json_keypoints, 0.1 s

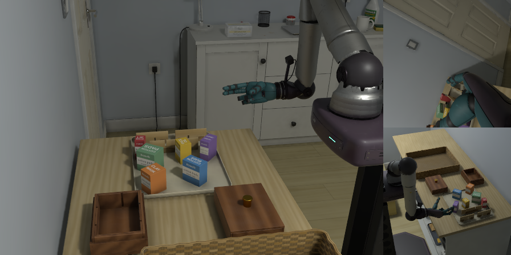R 308 -291 187, 84 54 10, 55 -80 -23, 96, tips 15 -11 123, 23 103 125, 6 105 125, -10 40 69, -21 38 62. Base. Camera 681 1018 725, -15 -88 -45, -99 16 0
{"arm": {"points": [207.6, -355.7, 175.3, 276.3, -244.3, 200.8, 339.7, -337.7, 173.8], "thumb": [15.1, -11.1, 123.4], "index": [23.2, 103.5, 124.8], "middle": [5.9, 104.9, 125.3], "ring": [-10.0, 40.1, 68.5], "little": [-21.3, 38.5, 62.1]}, "base": [0.0, 0.0, 0.000]}

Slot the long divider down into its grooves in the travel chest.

{"arm": {"points": [213.1, -358.3, 176.1, 283.5, -252.0, 196.7, 338.6, -327.7, 176.7], "thumb": [15.1, 1.9, 124.4], "index": [24.2, 89.5, 125.8], "middle": [5.9, 92.9, 125.3], "ring": [-9.8, 40.3, 65.9], "little": [-21.2, 38.5, 59.8]}}
